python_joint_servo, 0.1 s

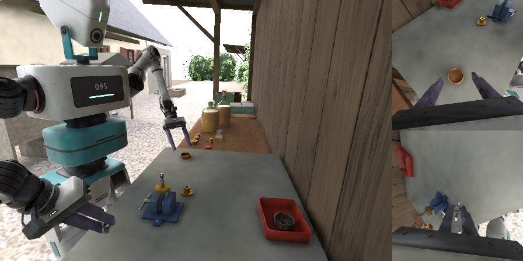R joints 53 82 -73 121 -71 48 -117, 367 -210 87, 12 63 -76, -61 -57 -56, 22. L joints 29 128 -101 133 -140 -15 19, 205 421 62, 53 -27 -81, -45 -89 0, 88. Torso joints 375. Base. Camera 793 -497 473, -46 84 -28, 88 48 0
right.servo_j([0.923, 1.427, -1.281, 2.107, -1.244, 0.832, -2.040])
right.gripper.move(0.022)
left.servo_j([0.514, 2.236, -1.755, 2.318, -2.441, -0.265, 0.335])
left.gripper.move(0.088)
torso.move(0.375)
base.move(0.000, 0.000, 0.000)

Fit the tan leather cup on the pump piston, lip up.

right.servo_j([0.924, 1.426, -1.280, 2.107, -1.245, 0.833, -2.037])
right.gripper.move(0.000)
left.servo_j([0.530, 2.203, -1.756, 2.301, -2.431, -0.244, 0.330])
